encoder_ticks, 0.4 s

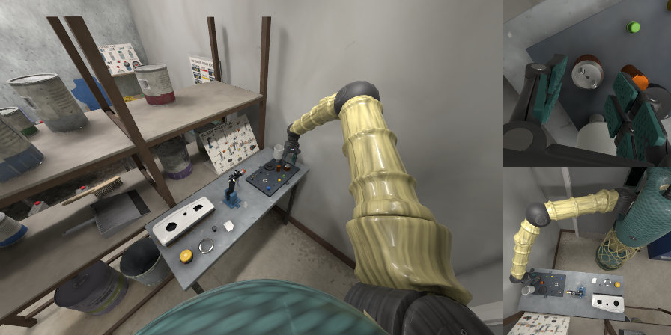R joints 110 31 10 64 -27 -47 6, 875 -547 79, 0 0 -100, 23 97 0, 55. Torso joints 762. Base. Head -19 42. Camera 129 -28 801, 70 -24 -67, -32 -95 0
3298,2400,2159,2777,1744,1513,2115,55,762,0,0,2048,1833,2524

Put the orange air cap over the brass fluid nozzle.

3275,2397,2164,2764,1750,1522,2112,55,762,0,0,2048,1833,2524
